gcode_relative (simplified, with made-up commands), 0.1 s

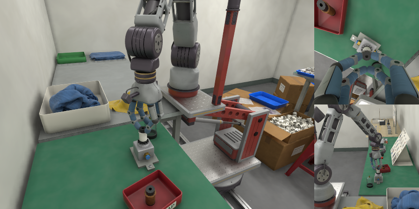R 631 324 116, -1 0 -100, 53 -84 0, 17, tips 18 -16 147, 18 17 146, -18 7 143, -18 -5 143. Camera 798 779 433, -37 -81 -45, -92 40 1

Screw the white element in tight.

G91 G1 X-0.4 Y4.1 Z0.0 A-0.1 B-0.2 C-12.9 S2.1
M100 (thumb) 0.0 -1.3 0.1
M100 (index) 0.0 1.5 0.5
